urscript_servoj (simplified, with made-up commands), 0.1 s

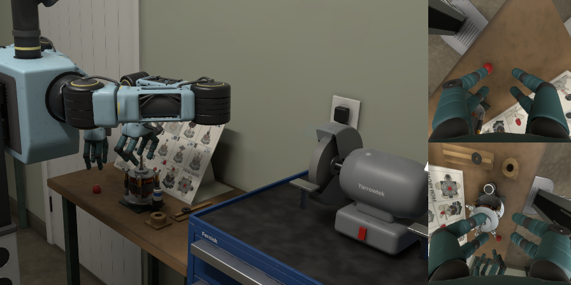R joints 93 45 -95 138 85 -83 -97, 313 -87 169, 7 7 -100, -98 -18 -8, 37, tips 19 -27 122, 19 26 121, -19 26 121, -19 -26 121. L joints 97 49 -116 135 78 -72 -48, 314 140 90, 0 0 -100, 71 71 0, 38, tips 19 27 131, 19 -27 132, -19 -27 132, -19 27 131. Torso joints 730. Base. Camera -509 -1252 705, 66 68 -32, 73 -68 3
right: servoj([1.6158, 0.7781, -1.6511, 2.4068, 1.4834, -1.4436, -1.6951])
right: rq_move(169)
right: set_thumb([0.019, -0.027, 0.122])
right: set_index([0.019, 0.026, 0.121])
right: set_middle([-0.019, 0.026, 0.121])
right: set_ring([-0.019, -0.026, 0.121])
left: servoj([1.6891, 0.8533, -2.0236, 2.3598, 1.3592, -1.2618, -0.8352])
left: rq_move(168)
left: set_thumb([0.019, 0.027, 0.131])
left: set_index([0.019, -0.027, 0.132])
left: set_middle([-0.019, -0.027, 0.132])
left: set_ring([-0.019, 0.027, 0.131])
set_torso([0.730])
set_base([0.000, 0.000, 0.0000])

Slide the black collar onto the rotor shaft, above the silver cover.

right: rq_move(8)
right: set_thumb([0.019, -0.064, 0.132])
right: set_index([0.019, 0.064, 0.132])
right: set_middle([-0.019, 0.064, 0.132])
right: set_ring([-0.019, -0.064, 0.132])
left: set_ring([-0.019, 0.027, 0.132])
set_base([0.000, 0.000, 0.0001])
